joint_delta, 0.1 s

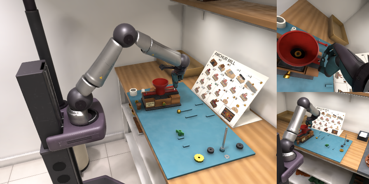R joints 1 42 9 80 38 51 -92, 607 155 115, 0 0 -100, 28 96 0, 8, tips 18 31 107, 18 62 108, 6 45 64, -10 42 57, -22 41 52. Torso joints 688. Base. Camera 113 -862 748, 22 83 -51, 96 -28 -5

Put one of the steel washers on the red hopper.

R502506502504502492493492t500502498i501495498m500500500r500500500l501499501 B500500500
